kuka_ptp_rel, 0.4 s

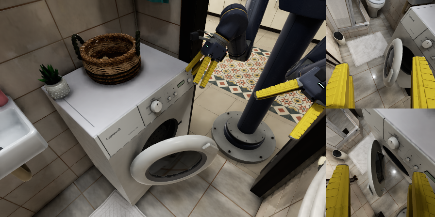R joints 28 -11 -10 107 114 127 0, 666 -140 942, 58 -15 -80, -59 -76 -28, 110. L joints 32 -13 15 110 147 125 -60, 689 162 989, 65 -36 -67, -26 -93 25, 110. Camera 1126 190 1377, -46 -50 -74, -73 69 -2

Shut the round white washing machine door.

R: PTP_REL {A1 -1.84, A2 0.85, A3 -11.11, A4 -6.94, A5 6.80, A6 -8.96, A7 17.33}
